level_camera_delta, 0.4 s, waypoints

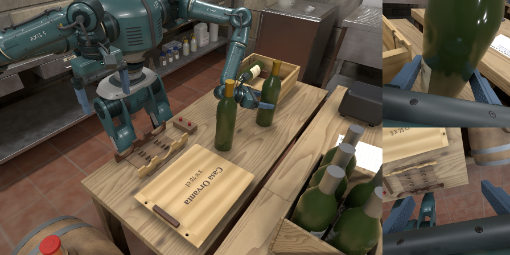R -215 368 564, 1 100 0, -64 0 -77, 110. L 329 617 933, 96 26 10, 11 1 -99, 76. Base. Camera 1537, 0 63 77, 100 0 0

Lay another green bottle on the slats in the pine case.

R500500500 L500491500500500500489 B500500500
